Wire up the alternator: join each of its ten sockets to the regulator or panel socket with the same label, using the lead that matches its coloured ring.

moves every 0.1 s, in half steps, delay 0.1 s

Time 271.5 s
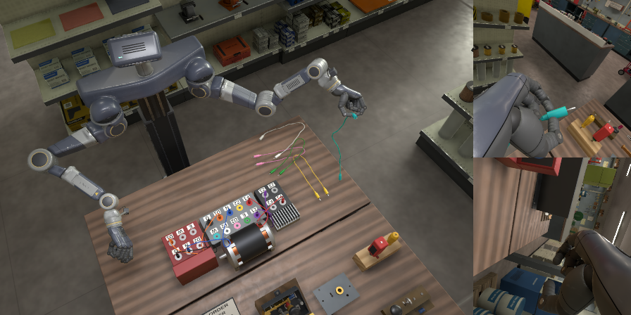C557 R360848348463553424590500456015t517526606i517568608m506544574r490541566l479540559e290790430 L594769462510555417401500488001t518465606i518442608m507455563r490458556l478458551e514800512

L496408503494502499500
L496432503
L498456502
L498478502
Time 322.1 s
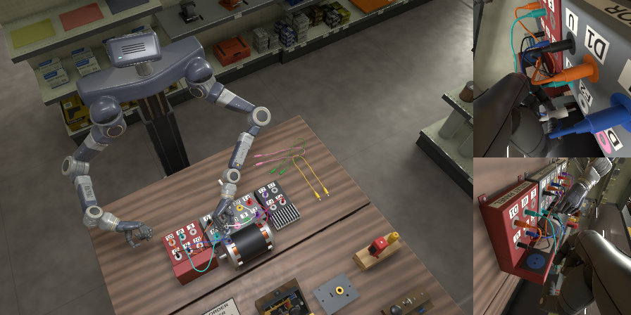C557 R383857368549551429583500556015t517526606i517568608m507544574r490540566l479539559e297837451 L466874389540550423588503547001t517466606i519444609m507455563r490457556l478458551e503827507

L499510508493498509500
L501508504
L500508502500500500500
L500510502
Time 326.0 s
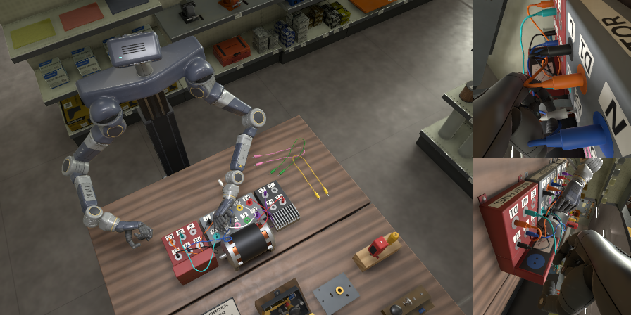C557 R383857368549551429583500556015t517526606i517568608m507544574r490540566l479539559e297837451 L466878389534550420586519548001t516466607i520444608m507455563r490457556l478458551e497837513

L503508504t503488494
Lt504486493i501514492
Lt504484491i501515490
Lt504482490i502517489
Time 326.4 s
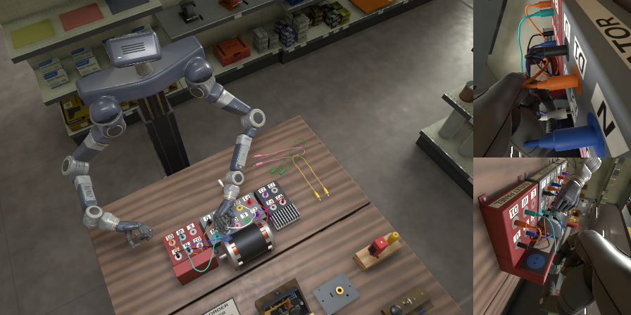C557 R382857368549551429583500556015t517526606i517568608m507544574r490540566l479539559e297837451 L466879389534550420586519548001t515466607i519444608m507455563r490457556l478458551e497837513

Lt505480488i504519487
L499504504t505479487i504520486
L497504506500500498500
L495504509
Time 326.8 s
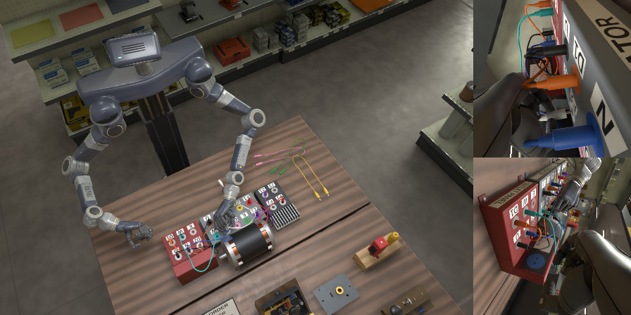C557 R383857368549551429583500556015t517526606i517568608m507544574r490540566l479539559e297837451 L466879390534550420586519548001t515466607i519445608m507455563r490457556l478458551e497837513

L497504508500500498500
L497506508
L499510508
L501514506
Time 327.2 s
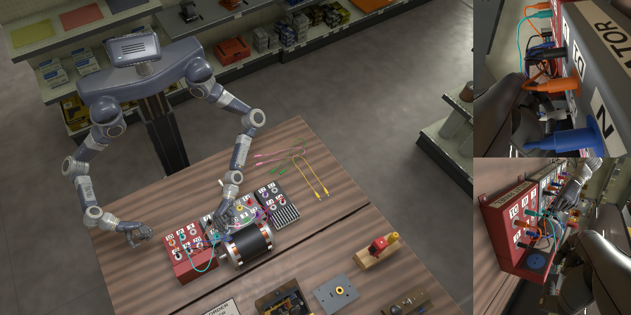C557 R383857368549551429583500556015t517526606i517568608m507544574r490540566l479539559e297837451 L466879390534550421586518548001t514466607i519445608m507455563r490457556l478458551e497837513

L501514506
hold
hold
hold
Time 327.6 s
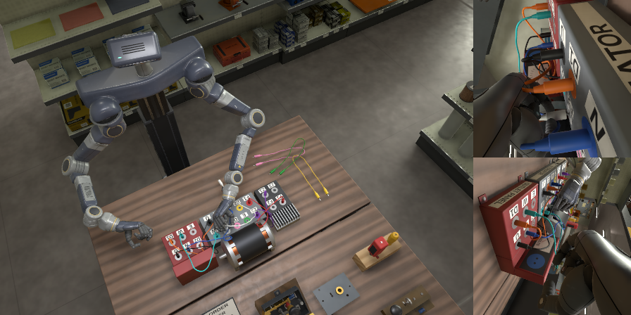C557 R382857368549551429583500556015t517526606i517568608m507544574r490540566l479539559e297837451 L466880390535551421586518549001t514466607i519444608m507455563r490457556l478458551e497837513

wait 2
L501506504
L500504502t505484491i503514490m500500502r500501502l500501501
L500502502t504496498i500502496m500502507r500501503l501502505
L501498504498502498500t504503500i499492499m500500508r500502508l501503506
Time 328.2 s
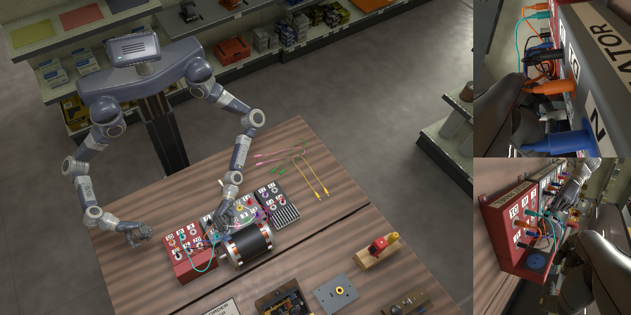C557 R383857368549551429583500556015t517526606i517568608m507544574r490540566l479539559e297837451 L466880390535551421586518549001t514466607i519444608m507455564r490458557l478458551e497837513

L501492504501502490500t504505501i499491500m499499507r500501505l501502507
L503484504506500483500t503506501i499492500m499500506
L502478502509500479500t501504500i499496500r500500502l500500502
L502478502509500481500t500501499i500499500m500500502r500500502l500500501
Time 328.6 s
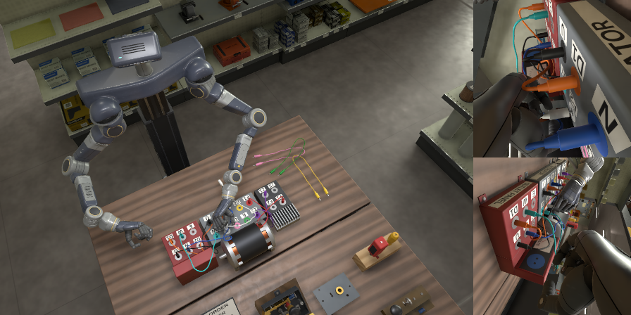C557 R383857368549551429583500556015t517526606i517568608m507544574r490540566l479539559e297837451 L466878390539551423587508549010t518471607i518435608m506456573r490459563l479461559e501831510

L500486502504500487500i500501500r500500502
Lr500500502
L500498502500500500500t500499500
Lr500501501
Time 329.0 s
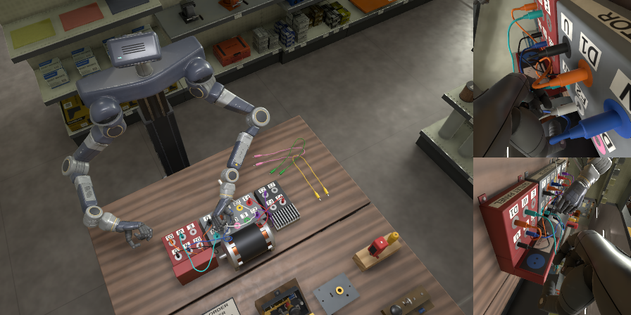C557 R383857368549551429583500556015t517526606i517568608m507544574r490540566l479539559e297837451 L466875390543550424587500549011t518471606i518435608m506456574r490459565l478461559e503828507

hold
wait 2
L499500504t499496500i500505500
L497502505
Lt500496500i501505500
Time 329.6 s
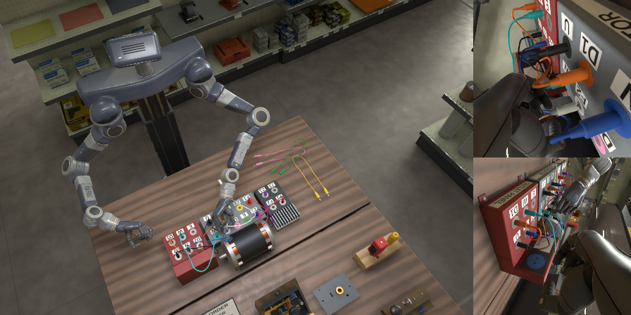C557 R383857368549551429583500556015t517526606i517568608m507544574r490540566l479539559e297837451 L466875390542550425587500549007t517469607i518437608m506456574r490460566l478461559e502828507

Li500505500
Lt500498500i500505500
L500500502t500498500i501505500
Lt500498500i501505500
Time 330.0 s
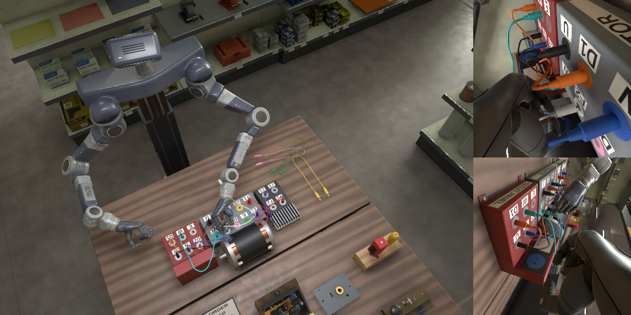C557 R383857368549551429583500556015t517526606i517568608m507544574r490540566l479539559e297837451 L466876390543550425587500549000t518465607i518443608m506456574r490460566l478461559e502828507

L500500502t500497500i501505500
Lt500501499i500501499
Lt501494495i501507495m500501499r500499499l500500499
L500502502t502485491i503515490m500500497r500500497l501500497
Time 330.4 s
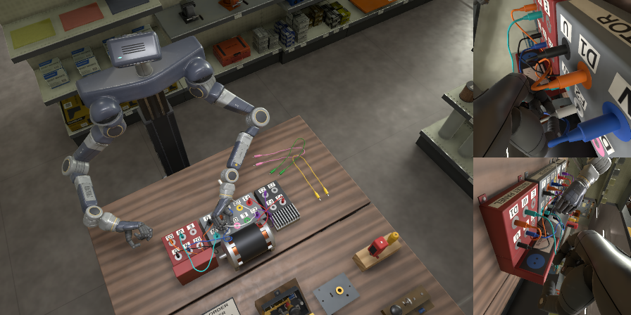C557 R383857368549551429583500556015t517526606i517568608m507544574r490540566l479539559e297837451 L466876390542550425587500549000t517465607i519446608m506456574r490460566l478461559e502828507

L500504502t503479487i504519486
L503508504i504519487m500500497r500500497l501499497
L505512503m500500497r500500497l501499497
L505516503m500500497r500500497
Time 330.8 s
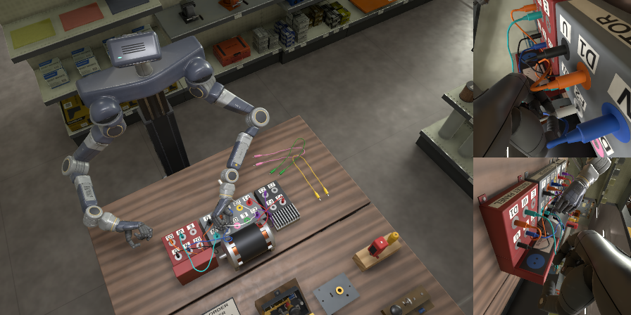C557 R382857368549551429583500556015t517526606i517568608m507544574r490540566l479539559e297837451 L466876390542550424587500549000t518463606i519446608m506456571r490460562l479461556e502829508

L505520503i505520485m500500497r500500497l500500498
L505522503
L505522505m500500497r500499497l500500498
L507526507
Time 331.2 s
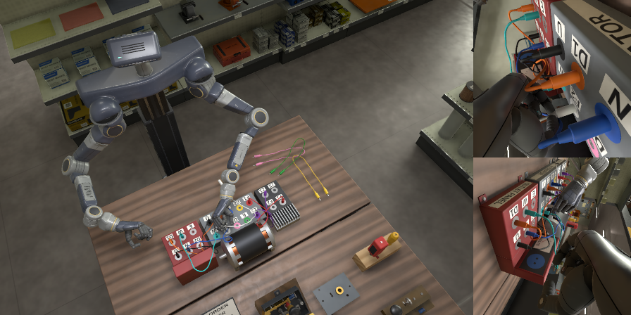C557 R382857368549551429583500556015t517526606i517568608m507544574r490540566l479539559e297837451 L466877390542549424587501549000t517462606i519446609m506456567r490460559l479460553e501830508

L507530507m500500497l500499498
L507532507t503481488m500500497r499499499
hold
hold
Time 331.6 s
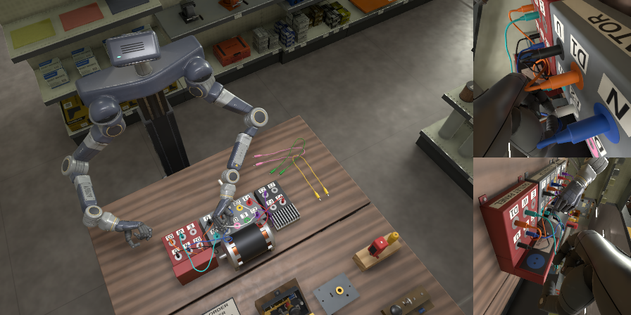C557 R382857368549551429583500556015t517526606i517568608m507544574r490540566l479539559e297837451 L466877390542549423587501548000t517462605i519445609m506456563r490459557l478459551e501831508

R501486506 L503512506m500499499r500499499l500499499
R496474515 L498494502m500499500l500499500
R493468519 L498490502t502488493i503513490m500500502r500500501l500500501
R491468519 L498488502t500501498i500499496m500501506r500501504l501502505
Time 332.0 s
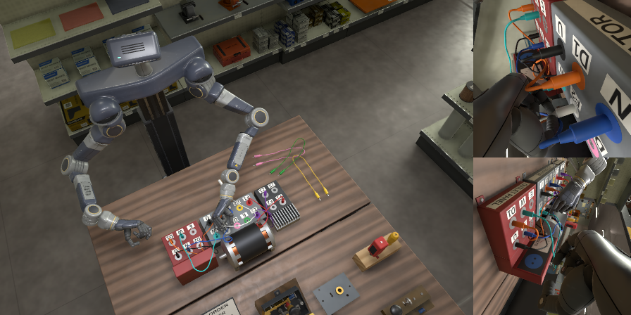C557 R382853370548551429583500556015t517526606i517568608m507544574r490540566l479539559e295836453 L466877390543551425587500549000t518462606i519446609m506455563r490458556l478458551e502829507

R492478515500500500500 L499486504t499509500i498488499r500502508l501502507
L497486505t499511501i498486500m500501509
L499492504t499511502i498488501l500501504
L501492504t500505501m500500505r500500502l500500502
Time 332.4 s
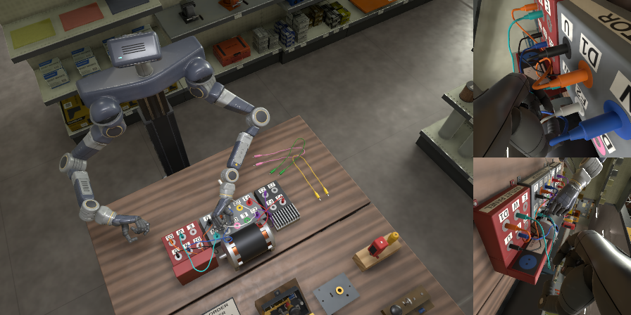C557 R380850372548551429583500556015t517526606i517568608m507544574r490540566l479539559e294835454 L466875391543550424587500549010t517471606i517434608m506457571r490460564l479461558e503828507

L494482515i500499500r500500502
L486466530
L474446548
L466432561i500501500
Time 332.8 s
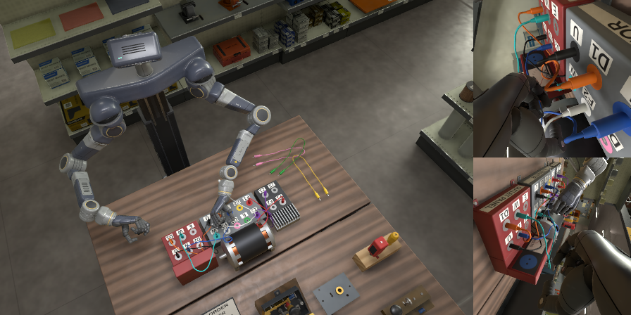C557 R381851371548551429583500556015t517526606i517568608m507544574r490540566l479539559e294835454 L464870395542550425587500549015t517474607i517432608m506457574r490460566l479461559e505825511

L465426566
R500498502 L466428563e521462521
L473442550
L479460537
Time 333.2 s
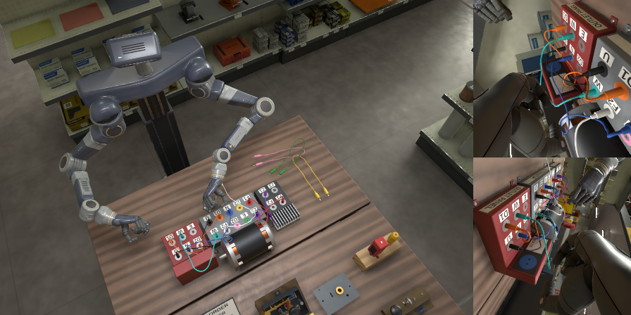C557 R381850372549551429583500556015t517526606i517568608m507544574r490540566l479539559e294835454 L456854408542550424587500549014t517474607i517432607m506457574r490460566l479461559e510818516

L489478520
hold
hold
L500500502
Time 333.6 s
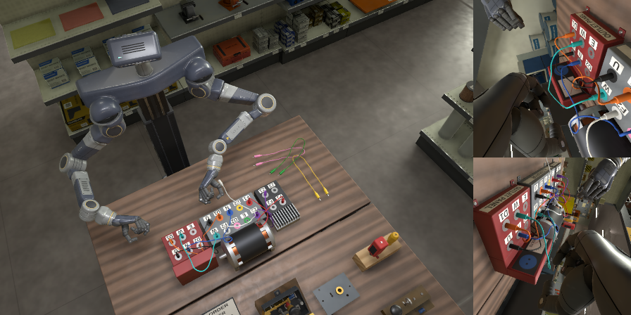C557 R381851371548551429583500556015t517526606i517568608m507544574r490540566l479539559e294835454 L454850411543550425587500549014t517474607i517432607m506457574r490460566l479461559e510817517

hold
hold
R501498504
hold
R501498504
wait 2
B500501500
B500510499
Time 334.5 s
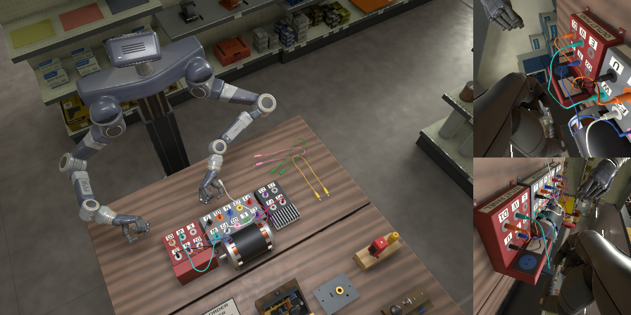C557 R381850372548551429583500556015t517526606i517568608m507544574r490540566l479539559e294835454 L454850411542550425587500549014t517474607i517432607m506457574r490460566l479461559e510817517

B500524498
B499539497
B499546496
B500545496
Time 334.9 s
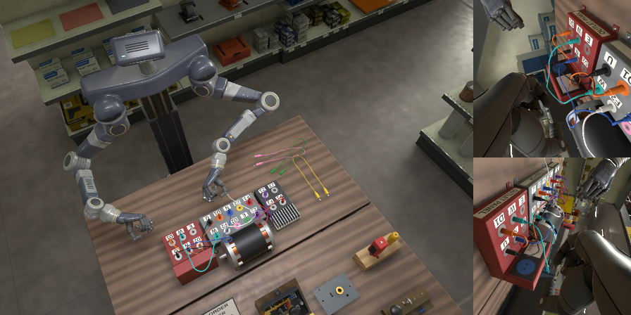C557 R392850379548551429583500556015t517526606i517568608m507544574r490540566l479539559e306835462 L466850418542550424587500548014t517474607i517432607m506457574r490460566l479461559e523817524

B500535497
B500519499
hold
R483504492
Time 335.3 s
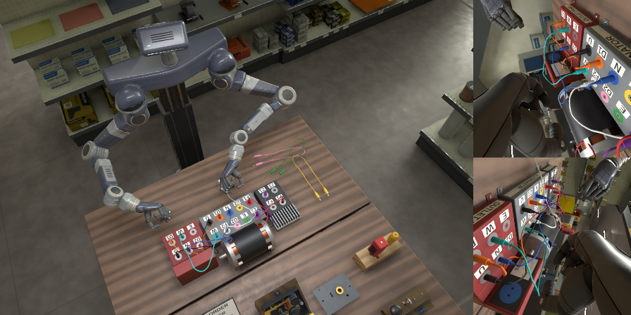C557 R402850385547551428583501555015t517526606i517568608m507544574r490540566l479539559e315835467 L477851423541550424588501548014t517474607i517433607m506457574r490460566l479461559e532817527

hold
hold
hold
hold
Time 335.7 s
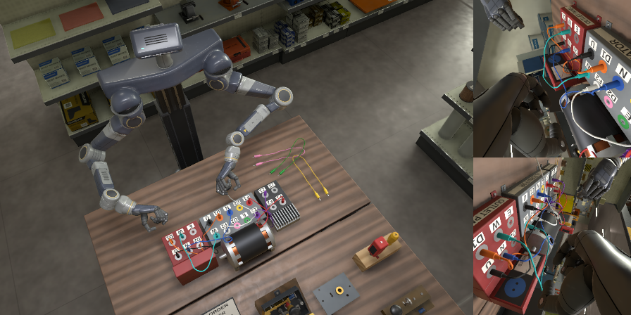C557 R399851383548551429583499555015t517526606i517568608m507544574r490540566l479539559e314835467 L473850422542550424588500548014t517474607i517433607m506457574r490460566l479461559e531817527

hold
hold
hold
R501498504i500499500 L501498504
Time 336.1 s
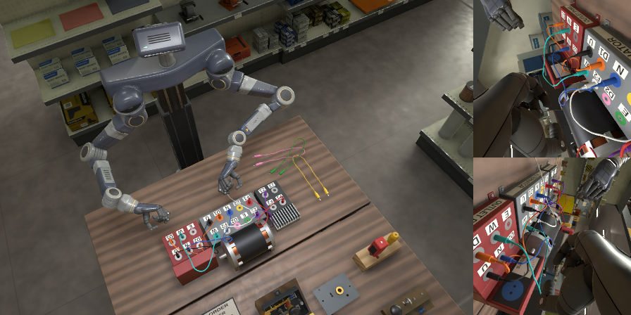C557 R400850384548551429583500555015t517526606i517568608m507544574r490540566l479539559e315835467 L474850422541550424588500548014t517474607i517433607m506457574r490460566l479461559e531817527

R515498518t500501500i500498499 L520498511
R529498534t500505499i501495498m500500498r500500499l500500499 L541498520
R544496552507500505500t500502500i500498500m499500500r499500500l501500500 L565498529500492500500
R556492567516500512500t500505499i501496499m500500498r500500498l500500499e485470476 L582498535500484500500
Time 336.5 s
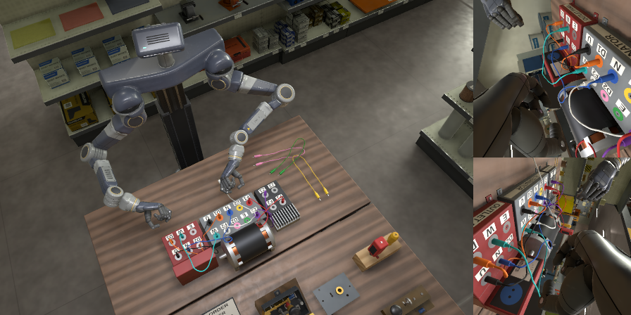C557 R404850388547552429583500555011t518529606i518564607m507544573r490540565l478539559e315835468 L480850425542550424587500549014t517474607i517433607m506457574r490460566l479461559e533814535

R567492577525498519500t500499501i500502501m500500501r500500501l500500501e484448444 L594496539500474500500
R574492583533498522500e498438415 L603496544502468502500
R576492584538500523500t500497501i499503501 L605498544502466502500
R576494584538500525500 L607498544500464500500
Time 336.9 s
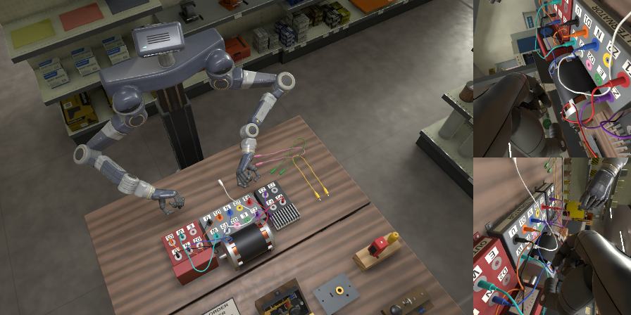C557 R419850405539572442583500556011t518529606i518565608m506544574r490540566l478539560e314823452 L502850434556551435576500565014t517474607i517433607m506457574r490460566l479461559e533812551

R578496584536500525500 L607496544500462500500
R578498584536502523500e583460398 L607496544502464500500
R576504584538502523500e596466408 L609496543502464500500
R576510582538500525500e608476420 L607496544500464502500
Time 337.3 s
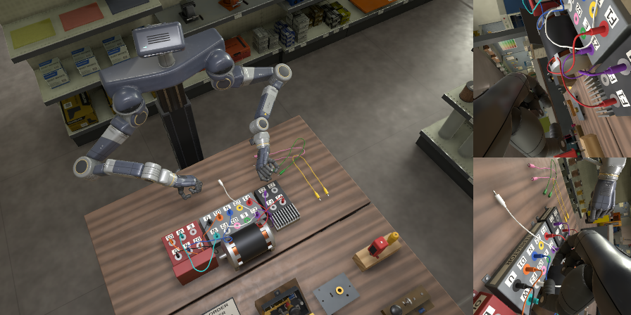C557 R436850424524590464583500556012t517528607i517566608m506544574r490540566l478539560e331814429 L526849443571552452556500583014t517474607i517433607m506457574r490460566l479461559e529812563

R576520580538500525500e619492439 L607496544500464502500
R574532579538500523500e615502458 L607496544500464500500
R564554570538500523500 L597496541500464500500
R552576557536500523500 L584496535500464500500
